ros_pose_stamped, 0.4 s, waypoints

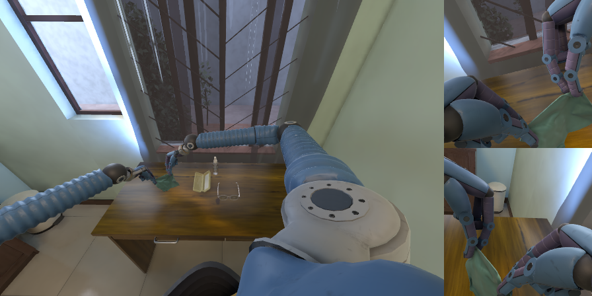R 704 -276 151, -13 47 -87, 98 22 -3, 0, tips 16 33 144, 15 47 143, 7 37 67, -9 35 58. L 720 -186 132, -21 -37 -91, -90 44 3, 0, tips 16 -35 144, 15 -48 144, 6 -37 74, -9 -36 57. Camera 62 -66 768, 58 -57 -59, -70 -72 0
right_pose: {position: {x: 0.7038, y: -0.2756, z: 0.1514}, orientation: {x: -0.608, y: -0.752, z: -0.149, w: 0.206}}
right_gripper: {position: 0.0000}
right_thumb: {thumb_x: 0.0159, thumb_y: 0.0329, thumb_z: 0.1438}
right_index: {index_x: 0.0149, index_y: 0.0465, index_z: 0.1427}
right_middle: {middle_x: 0.0066, middle_y: 0.0374, middle_z: 0.0668}
right_ring: {ring_x: -0.0088, ring_y: 0.0353, ring_z: 0.0580}
left_pose: {position: {x: 0.7200, y: -0.1855, z: 0.1319}, orientation: {x: 0.520, y: -0.826, z: 0.104, w: 0.190}}
left_gripper: {position: 0.0000}
left_thumb: {thumb_x: 0.0163, thumb_y: -0.0351, thumb_z: 0.1435}
left_index: {index_x: 0.0146, index_y: -0.0478, index_z: 0.1436}
left_middle: {middle_x: 0.0063, middle_y: -0.0367, middle_z: 0.0739}
left_ring: {ring_x: -0.0087, ring_y: -0.0360, ring_z: 0.0574}

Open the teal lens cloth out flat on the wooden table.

right_pose: {position: {x: 0.7112, y: -0.2769, z: 0.1402}, orientation: {x: -0.637, y: -0.722, z: -0.169, w: 0.211}}
right_gripper: {position: 0.0002}
right_thumb: {thumb_x: 0.0163, thumb_y: 0.0514, thumb_z: 0.1418}
right_index: {index_x: 0.0179, index_y: 0.0295, index_z: 0.1346}
right_middle: {middle_x: 0.0073, middle_y: 0.0372, middle_z: 0.0669}
right_ring: {ring_x: -0.0088, ring_y: 0.0354, ring_z: 0.0580}
left_pose: {position: {x: 0.7322, y: -0.1846, z: 0.1409}, orientation: {x: 0.531, y: -0.833, z: 0.071, w: 0.137}}
left_gripper: {position: 0.0005}
left_thumb: {thumb_x: 0.0161, thumb_y: -0.0536, thumb_z: 0.1407}
left_index: {index_x: 0.0177, index_y: -0.0289, index_z: 0.1341}
left_middle: {middle_x: 0.0063, middle_y: -0.0367, middle_z: 0.0699}
left_ring: {ring_x: -0.0087, ring_y: -0.0360, ring_z: 0.0573}
